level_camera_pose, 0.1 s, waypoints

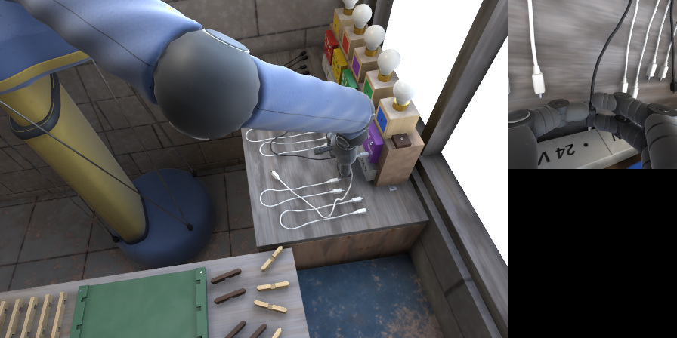R 181 861 649, 2 91 40, -14 -40 91, 4, tips 0 -16 158, 15 8 159, -15 13 159. Camera 1683, -8 81 58, 100 10 0
R545715412502591540486460591004t500500500i500500500m500500500

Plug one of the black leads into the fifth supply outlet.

R550716413503592540486461591000t500517489i500487492m500486493
